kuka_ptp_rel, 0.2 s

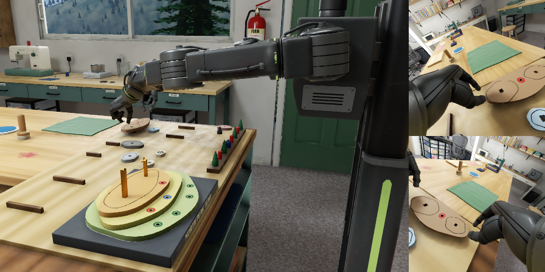R joints 85 40 -101 55 115 -35 0, 699 -253 69, -1 35 -94, 99 15 4, 5, tips 13 26 104, 13 52 105, 5 36 62, -9 34 56, -18 33 50. L joints 83 5 -97 54 59 -43 74, 693 -58 70, 6 -34 -94, -100 -5 -4, 6, tips 13 -26 104, 13 -52 105, 6 -37 62, -8 -34 56, -18 -33 50. Torso joints 667. Base. Camera 103 943 366, 27 -92 -30, -96 -29 1

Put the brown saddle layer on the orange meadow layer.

R: PTP_REL {A1 0.18, A2 0.01, A3 -0.19, A4 0.35, A5 -0.25, A6 0.12, A7 0.49}
R: GRIP(5.2)
L: PTP_REL {A1 -0.01, A2 0.36, A3 0.04, A4 0.27, A5 0.01, A6 0.05, A7 -0.11}
L: GRIP(5.1)
